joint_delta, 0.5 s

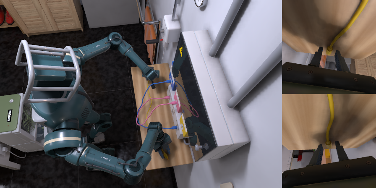R joints 87 30 -116 90 -121 88 -46, 524 -262 23, 24 -56 -80, 91 41 -1, 36. L joints 81 33 -106 81 -122 93 -47, 535 307 23, 11 59 -80, -98 19 1, 36. Torso joints 374. Base. Camera 336 -489 1289, 8 45 -89, 99 -15 1

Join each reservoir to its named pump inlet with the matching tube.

R493500495495490492504464 L494502497495496488495464
